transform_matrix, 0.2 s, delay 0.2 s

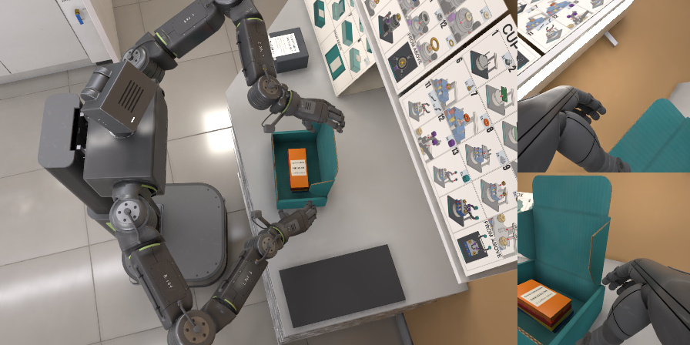R 482 -134 118, 9 63 -77, 96 16 24, 75, tips 13 -5 104, 18 83 106, 4 83 105, -11 83 102, -23 83 88. L 558 21 317, 46 -11 -88, -86 21 -47, 67, tips 13 0 105, 17 -79 105, 4 -79 105, -11 -79 102, -23 -79 90. Base. Camera 377 -550 1534, 0 35 -94, 100 -3 -1
right matrix: -0.272 0.958 0.086 0.482 0.762 0.161 0.627 -0.134 0.587 0.236 -0.774 0.118; gripper: 0.075; thumb: 0.013 -0.005 0.104; index: 0.018 0.083 0.106; middle: 0.004 0.083 0.105; ring: -0.011 0.083 0.102; little: -0.023 0.083 0.088
left matrix: -0.241 -0.856 0.457 0.558 -0.971 0.214 -0.110 0.021 -0.003 -0.470 -0.883 0.317; gripper: 0.067; thumb: 0.013 0.000 0.105; index: 0.017 -0.079 0.105; middle: 0.004 -0.079 0.105; ring: -0.011 -0.079 0.102; little: -0.023 -0.079 0.090
base: 0.000 0.000 0.000

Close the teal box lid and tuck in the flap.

right matrix: -0.065 0.997 0.044 0.481 0.886 0.037 0.461 -0.128 0.458 0.069 -0.886 0.110; middle: 0.004 0.084 0.105; little: -0.023 0.083 0.089
left matrix: -0.241 -0.857 0.456 0.560 -0.971 0.214 -0.111 0.022 -0.003 -0.469 -0.883 0.316; ring: -0.011 -0.080 0.102; little: -0.023 -0.080 0.090
